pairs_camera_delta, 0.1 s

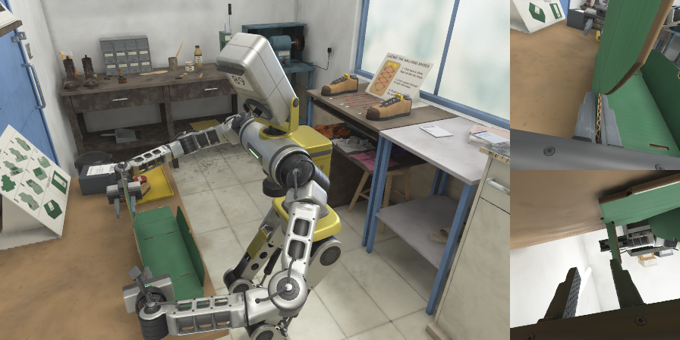R -424 140 1165, 30 64 -71, 95 -16 26, 38. L -292 272 941, -38 -24 89, 92 -20 34, 3. Base. Camera 1563, -1 -88 -48

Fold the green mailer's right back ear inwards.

R: position x=-22 y=+7 z=-1 rotation rx=+1.1 ry=+5.3 rz=+2.8 | L: position x=+0 y=+0 z=+0 rotation rx=+0.0 ry=-0.2 rz=+0.3 grip=-3
